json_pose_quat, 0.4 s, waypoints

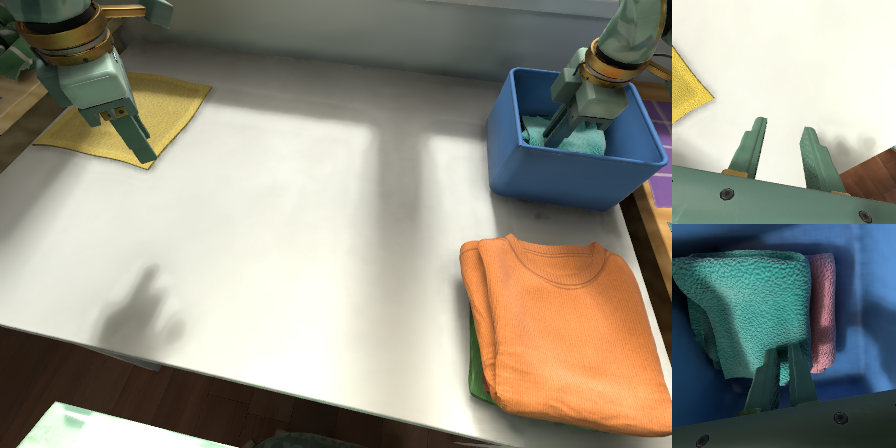R 697 -258 67, 9 -1 -100, -100 0 -9, 10. L 474 323 150, -1 0 -100, -77 -64 1, 34. Base. Head 12 57. Camera 215 14 448, 53 11 -84, 20 -98 0
{"right": {"position": [0.697, -0.258, 0.067], "rotation": [0.029, -0.708, 0.705, -0.033], "gripper": 0.010}, "left": {"position": [0.474, 0.323, 0.150], "rotation": [0.002, 0.906, -0.423, -0.006], "gripper": 0.034}, "base": [0.000, 0.000, 0.000], "head": [0.202, 1.001]}

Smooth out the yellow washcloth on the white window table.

{"right": {"position": [0.694, -0.271, 0.142], "rotation": [0.052, -0.706, 0.703, -0.058], "gripper": 0.025}, "left": {"position": [0.473, 0.323, 0.151]}}
